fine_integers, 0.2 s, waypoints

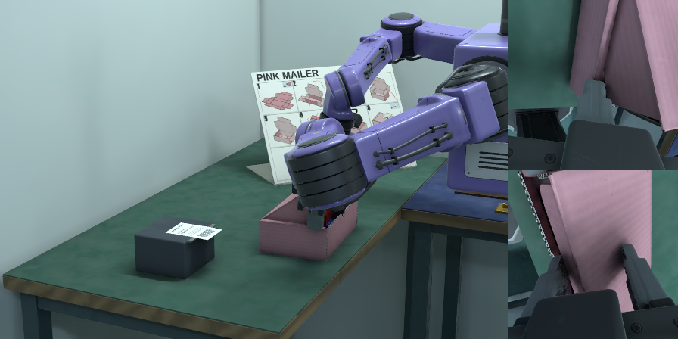R 413 -24 120, 22 1 -98, 98 1 22, 60. L 387 79 80, 19 -42 -89, 2 -90 43, 0. Base. Camera -121 1537 632, 38 -88 -28, -92 -40 -1
41278,-2350,11994,20918,21233,2366,6008,38698,7851,8009,26835,795,2465,0,0,0,0

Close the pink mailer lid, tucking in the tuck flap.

41256,-2334,10325,20603,20908,2908,5984,38696,7871,7308,26946,776,2416,0,6,0,0
